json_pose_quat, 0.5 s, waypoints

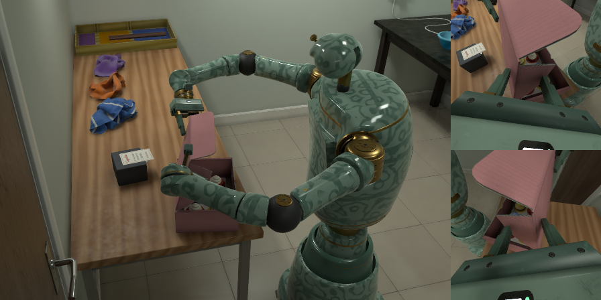R 553 -126 216, -20 81 -56, 88 40 26, 62. L 554 129 214, -19 -81 -55, -88 39 -27, 62. Base. Camera 530 1281 1083, -5 -83 -56, -100 6 1
{"right": {"position": [0.553, -0.126, 0.216], "rotation": [0.321, -0.428, -0.772, -0.344], "gripper": 0.062}, "left": {"position": [0.554, 0.129, 0.214], "rotation": [0.319, 0.428, -0.770, 0.350], "gripper": 0.062}, "base": [0.000, 0.000, 0.000]}

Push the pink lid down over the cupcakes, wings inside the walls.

{"right": {"position": [0.503, -0.125, 0.173], "rotation": [0.215, -0.278, -0.814, -0.463]}, "left": {"position": [0.504, 0.128, 0.170], "rotation": [0.212, 0.280, -0.813, 0.465]}}
